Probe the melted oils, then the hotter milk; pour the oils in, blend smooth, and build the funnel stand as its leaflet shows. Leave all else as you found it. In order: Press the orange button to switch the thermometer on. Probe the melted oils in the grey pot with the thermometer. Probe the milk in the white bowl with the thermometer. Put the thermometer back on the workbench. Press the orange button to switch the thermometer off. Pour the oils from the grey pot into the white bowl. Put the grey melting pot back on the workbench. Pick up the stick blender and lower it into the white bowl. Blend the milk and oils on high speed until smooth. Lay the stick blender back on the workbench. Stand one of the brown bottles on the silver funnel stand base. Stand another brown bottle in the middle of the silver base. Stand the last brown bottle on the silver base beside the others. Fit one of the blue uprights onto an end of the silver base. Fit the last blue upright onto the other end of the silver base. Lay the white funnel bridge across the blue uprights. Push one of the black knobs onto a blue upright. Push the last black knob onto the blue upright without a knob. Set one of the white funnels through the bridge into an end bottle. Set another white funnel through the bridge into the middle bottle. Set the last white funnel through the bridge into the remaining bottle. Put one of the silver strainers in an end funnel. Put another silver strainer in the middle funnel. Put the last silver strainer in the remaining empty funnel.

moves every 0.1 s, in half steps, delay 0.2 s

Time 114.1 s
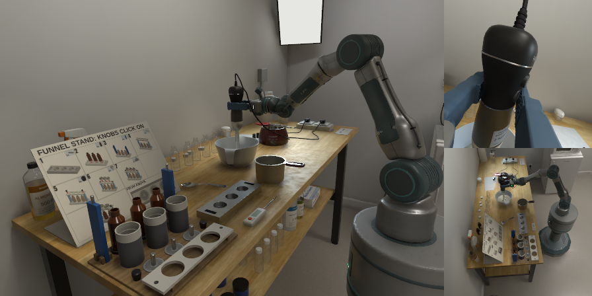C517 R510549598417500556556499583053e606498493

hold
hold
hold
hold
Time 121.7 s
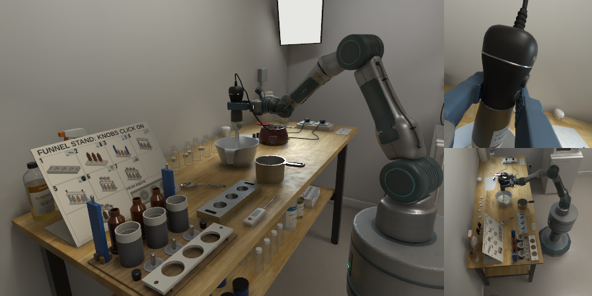C517 R510549598417500556556499583053e606498493

hold
hold
hold
hold
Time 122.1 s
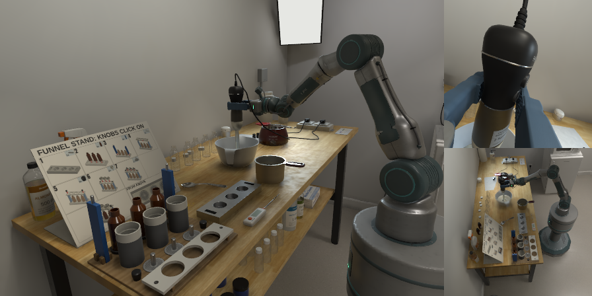C517 R510549598417500556556499583053e606498493

hold
hold
hold
hold
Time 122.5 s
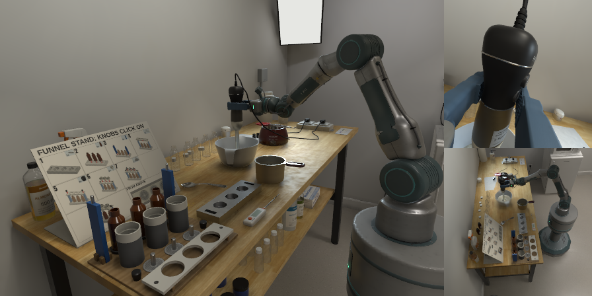C517 R510549598417500556556499583053e606498493

hold
hold
hold
hold
